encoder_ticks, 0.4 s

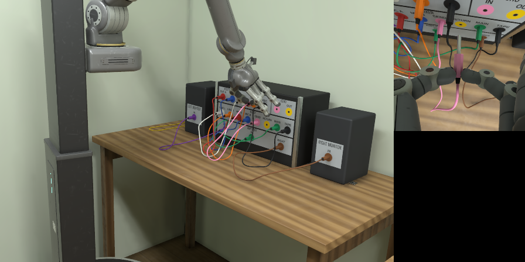R joints 62 45 37 123 -62 1 95, 571 -173 258, 47 15 -87, 31 -95 0, 7, tips 0 -17 159, 30 105 172, 0 12 161, -30 95 176. Torso joints 989. Camera -419 -1528 599, 47 84 -27, 88 -48 3
2758,2565,2471,3445,1345,2063,3125,7,0,-17,159,30,105,172,0,12,161,-30,95,176,989

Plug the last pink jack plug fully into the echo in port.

2679,2625,2441,3319,1342,2126,3166,0,0,4,144,30,108,170,0,-20,136,-30,95,176,987
